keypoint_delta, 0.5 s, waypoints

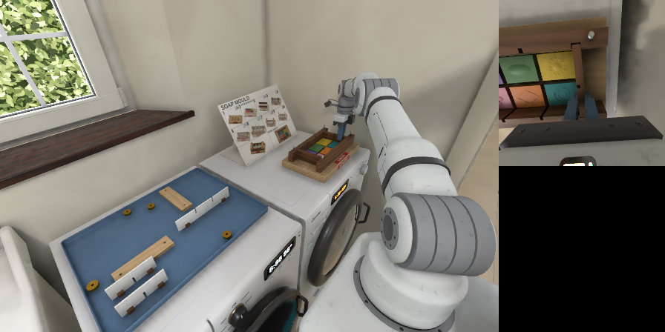R 399 501 979, 0 100 -1, 68 1 73, 11. Base. Camera 1424, -4 54 84, 100 7 0

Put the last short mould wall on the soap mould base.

R500501500490499489510499511 B500500500
